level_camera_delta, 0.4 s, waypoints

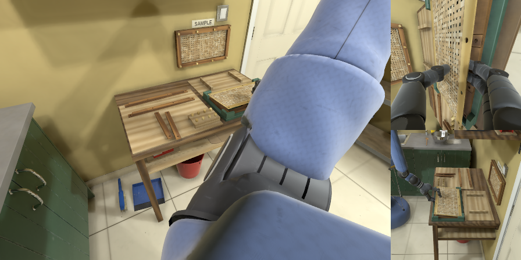R 332 504 840, -33 67 67, 28 74 -61, 27, tips 0 -24 176, 15 25 178, -15 26 178. Base. Head -63 42. Camera 583, 0 67 74, 100 0 0

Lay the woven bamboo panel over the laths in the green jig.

R502505496499498499502t500498501i500500500m500500500 B500500500
